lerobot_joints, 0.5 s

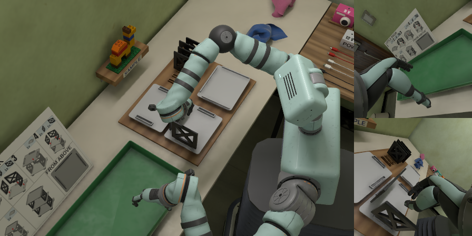R joints 123 33 -109 88 -110 133 -50, 467 -111 175, -4 -7 -100, -36 -93 8, 13, tips 12 27 104, 18 52 105, 3 52 105. L joints 52 75 -13 126 106 -115 89, 482 286 244, 0 0 -100, -100 0 0, 81, tips 13 10 103, 18 -89 104, 3 -90 105. Torso joints 191. Base. Camera 308 810 1478, 11 -57 -82, -98 -21 1
{"right_j1.pos": 123.4, "right_j2.pos": 32.9, "right_j3.pos": -109.2, "right_j4.pos": 87.9, "right_j5.pos": -110.0, "right_j6.pos": 132.6, "right_j7.pos": -50.4, "right_grip.pos": 16, "right_thumb_x.pos": 12.4, "right_thumb_y.pos": 26.6, "right_thumb_z.pos": 104.1, "right_index_x.pos": 17.6, "right_index_y.pos": 52.1, "right_index_z.pos": 105.5, "right_middle_x.pos": 3.3, "right_middle_y.pos": 51.7, "right_middle_z.pos": 104.9, "left_j1.pos": 52.0, "left_j2.pos": 75.5, "left_j3.pos": -13.1, "left_j4.pos": 125.6, "left_j5.pos": 105.8, "left_j6.pos": -115.0, "left_j7.pos": 89.3, "left_grip.pos": 100, "left_thumb_x.pos": 12.7, "left_thumb_y.pos": 10.3, "left_thumb_z.pos": 103.3, "left_index_x.pos": 17.8, "left_index_y.pos": -89.0, "left_index_z.pos": 104.3, "left_middle_x.pos": 3.5, "left_middle_y.pos": -89.5, "left_middle_z.pos": 105.2, "t1.pos": 191.3, "forward.pos": 0.0, "left.pos": 0.0, "turn_left.pos": 0.0}

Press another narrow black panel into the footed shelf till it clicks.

{"right_j1.pos": 124.2, "right_j2.pos": 48.4, "right_j3.pos": -117.8, "right_j4.pos": 94.8, "right_j5.pos": -114.4, "right_j6.pos": 126.4, "right_j7.pos": -56.9, "right_grip.pos": 17, "right_thumb_x.pos": 12.7, "right_thumb_y.pos": 27.0, "right_thumb_z.pos": 104.0, "right_index_x.pos": 17.6, "right_index_y.pos": 52.2, "right_index_z.pos": 105.5, "right_middle_x.pos": 3.3, "right_middle_y.pos": 52.6, "right_middle_z.pos": 104.9, "left_j1.pos": 51.9, "left_j2.pos": 75.5, "left_j3.pos": -13.0, "left_j4.pos": 125.6, "left_j5.pos": 105.8, "left_j6.pos": -114.9, "left_j7.pos": 89.2, "left_grip.pos": 100, "left_thumb_x.pos": 12.7, "left_thumb_y.pos": 10.3, "left_thumb_z.pos": 103.3, "left_index_x.pos": 17.8, "left_index_y.pos": -89.0, "left_index_z.pos": 104.3, "left_middle_x.pos": 3.5, "left_middle_y.pos": -89.5, "left_middle_z.pos": 105.2, "t1.pos": 191.3, "forward.pos": -0.1, "left.pos": 0.2, "turn_left.pos": 0.0}
